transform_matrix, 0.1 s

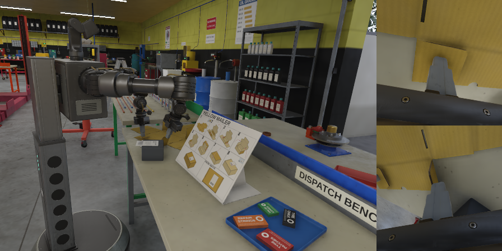R 452 -238 876, -5 40 -91, 14 -90 -40, 0. L 416 2 820, 3 -14 -99, 14 -98 14, 0. Base. Camera -288 -1354 1327, 60 75 -28, 79 -61 5
right matrix: 0.988 0.144 -0.054 0.452 0.153 -0.903 0.401 -0.238 0.009 -0.404 -0.915 0.876; gripper: 0.000
left matrix: 0.989 0.145 0.030 0.416 0.147 -0.980 -0.136 0.002 0.009 0.139 -0.990 0.820; gripper: 0.000
base: 0.000 0.000 0.000

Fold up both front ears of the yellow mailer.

right matrix: 0.988 0.127 -0.085 0.449 0.153 -0.838 0.523 -0.209 -0.005 -0.530 -0.848 0.867
left matrix: 0.989 0.149 0.022 0.417 0.151 -0.978 -0.142 0.000 0.001 0.144 -0.990 0.808
